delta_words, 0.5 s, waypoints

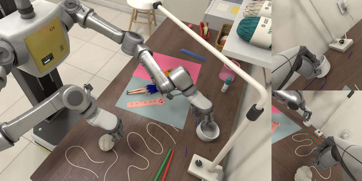R -88 715 397, 5 100 -1, 95 -5 -32, 10, tips 16 37 134, 25 64 136, 6 64 135, -11 63 131. L 294 773 482, 20 96 -18, -72 27 64, 2, tips 17 -41 134, 26 -58 136, 7 -60 135, -11 -46 60. Camera 833, 0 76 65, 100 0 0

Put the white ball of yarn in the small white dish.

R left 16 down 6 away 2 cw 3 tipleft 1 open 40t496478500i500521500m500522500r500523500 L left 10 down 6 near 14 tipaway 0 close 1t500490497i498506498m500507497r500501501
